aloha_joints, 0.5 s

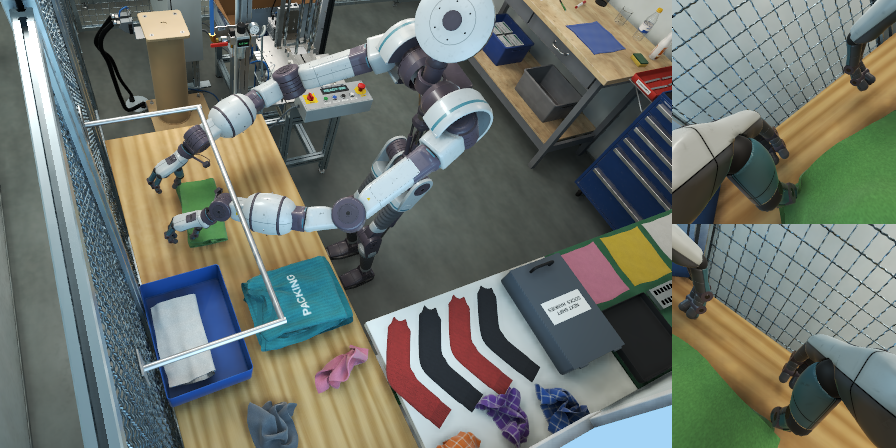R joints 61 23 -60 52 38 -37 26, 936 -192 40, 15 2 -99, 98 12 15, 42, tips 21 27 153, 30 89 154, 6 89 154. L joints 65 15 -71 51 32 -40 40, 927 50 38, 14 -2 -99, -98 15 -14, 43, tips 21 -26 153, 30 -89 155, 6 -89 155. Torso joints 569. Base. Camera 1045 1035 1669, -36 -44 -82, -90 38 19
[1.141, 0.268, -1.237, 0.893, 0.565, -0.692, 0.703, 0.36, 0.021, -0.026, 0.153, 0.030, -0.089, 0.155, 0.006, -0.089, 0.155, 1.070, 0.406, -1.046, 0.904, 0.666, -0.652, 0.449, 0.35, 0.021, 0.027, 0.153, 0.030, 0.089, 0.154, 0.006, 0.089, 0.154, 0.569, 0.000, 0.000, 0.000]

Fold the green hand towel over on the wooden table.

[1.143, 0.268, -1.234, 0.893, 0.561, -0.688, 0.704, 0.35, 0.021, -0.027, 0.153, 0.030, -0.089, 0.155, 0.006, -0.090, 0.155, 1.073, 0.406, -1.043, 0.905, 0.664, -0.652, 0.449, 0.35, 0.021, 0.027, 0.153, 0.030, 0.089, 0.154, 0.006, 0.089, 0.154, 0.569, 0.000, 0.000, 0.000]
